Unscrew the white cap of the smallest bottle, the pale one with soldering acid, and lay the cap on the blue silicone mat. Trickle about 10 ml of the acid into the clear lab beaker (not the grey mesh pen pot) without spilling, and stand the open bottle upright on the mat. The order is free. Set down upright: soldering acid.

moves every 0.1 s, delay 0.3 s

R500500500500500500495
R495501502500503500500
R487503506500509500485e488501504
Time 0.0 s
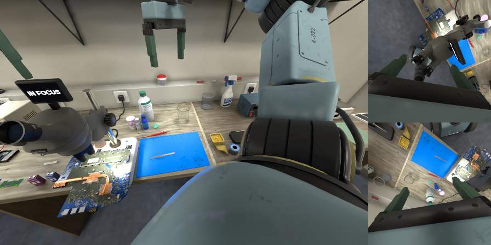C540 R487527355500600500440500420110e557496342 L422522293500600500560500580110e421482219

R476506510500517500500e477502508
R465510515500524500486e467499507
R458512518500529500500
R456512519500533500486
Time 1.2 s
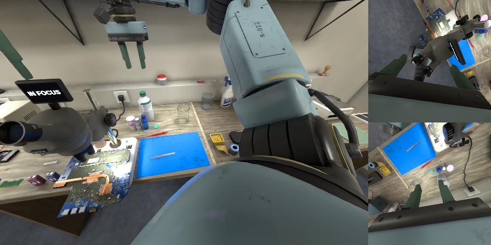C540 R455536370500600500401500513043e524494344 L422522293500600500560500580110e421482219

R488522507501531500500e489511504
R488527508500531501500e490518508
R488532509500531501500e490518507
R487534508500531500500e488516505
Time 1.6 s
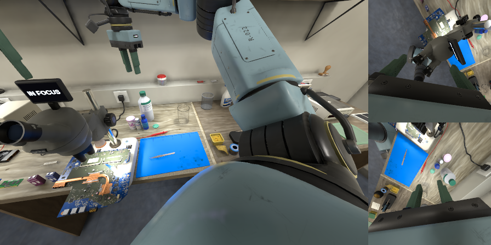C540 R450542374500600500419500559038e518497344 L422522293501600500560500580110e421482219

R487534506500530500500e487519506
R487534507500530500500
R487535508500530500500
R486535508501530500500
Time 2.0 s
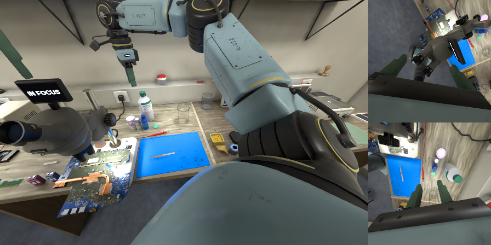C540 R444556377500600500454501589038e513504347 L422522293500600500560500580110e421482219

R487534507501529500500e485522502
R488531507500528501500
R491526506500523501500
R494517504501516500500
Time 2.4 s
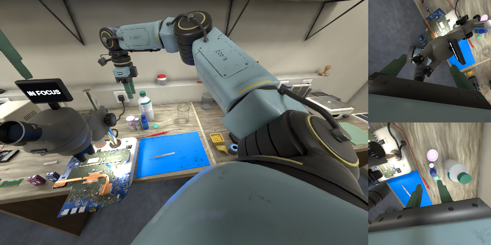C540 R438571381501600500497500600038e506512348 L422522293500600500560500580110e421482219

R496509502501509500500
hold
R500501500
hold
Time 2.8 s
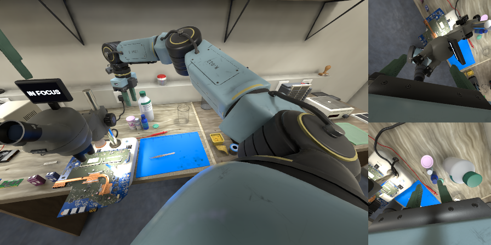C540 R435580383500600500525500597038e501519348 L422522293500600500560500580110e421482219

R500500500500500500495
R500507500
R500517500
R500528501
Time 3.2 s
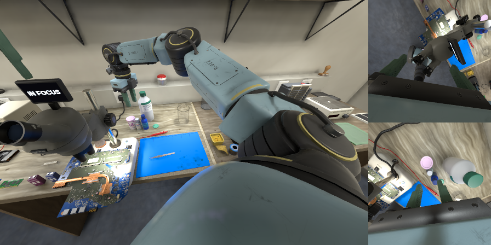C540 R435581383500600500528500596037e500520348 L422522293501600500560500580110e421482219

R499535501
R499537500
R499534500
R500528500
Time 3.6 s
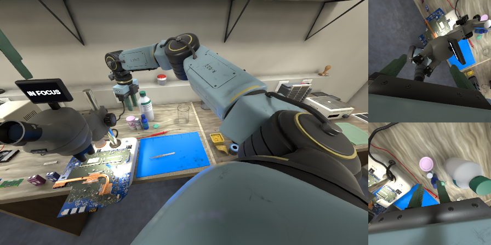C540 R435590383500600500528500596033e500523348 L422522293501600500560500580110e421482219

R500521500
R500516500
R500514499500500500467
R500510500
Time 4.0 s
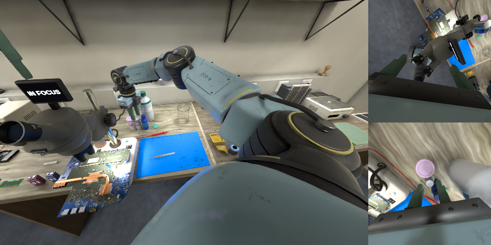C540 R434602383500600500528500596033e499530349 L422522293501600500560500580110e421482219

hold
R500502500
hold
hold
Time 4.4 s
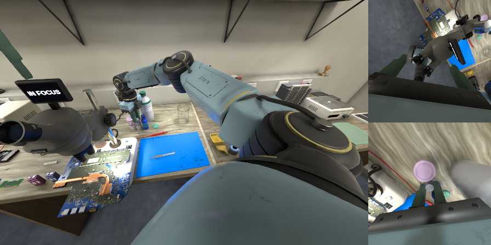C540 R434608383500600500529500596020e498534349 L422522293500600500560500580110e421482219

R500493500 L499497502502503501496
R500482500 L499493504505506503488
R500471500 L499489505509510506500
R500464500 L499485507513513507490
R500457500 L498481509515516508500
R502452499499502500500 L498479511517519510489
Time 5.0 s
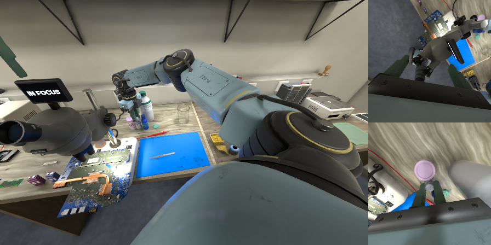C540 R434605383500600500528500596020e499532349 L422521293499600503563498578098e421481218

R510452494497510500500e513473500 L499478511518520511500
R519457488495521500500e524472503 L501478510518520511490
R529463483493532500500e538475507 L509482510518519510500
R535468479491539501500 L519489510518519510491
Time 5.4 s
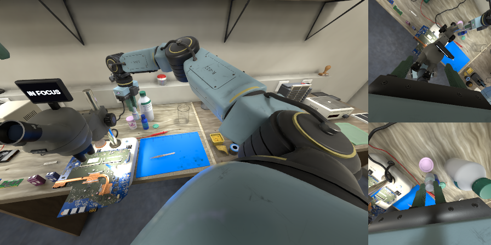C540 R435587383500600500530500596020e501523348 L421513297490596526580492560077e419478210

R538469476490542501500e555488509 L532499509518519510500e494498479
R538468476490543500500 L541507508517519510497e498497483
R535468475489543499500 L543514509515517508500
R532468472488543498500 L541519511513514507500
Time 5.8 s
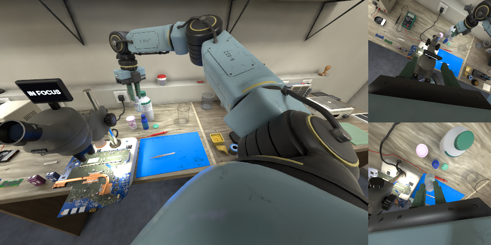C540 R446570376496600491567509574020e516512351 L425506302487583554595494532058e415477201

R528468468487543497500 L536523514511512506500
R526467465487542495500 L534524515510511506500
R522466463485541493500 L533525516510511505500e513495514
R520466461484541492500e526502496 L533526515510511505500e514496518
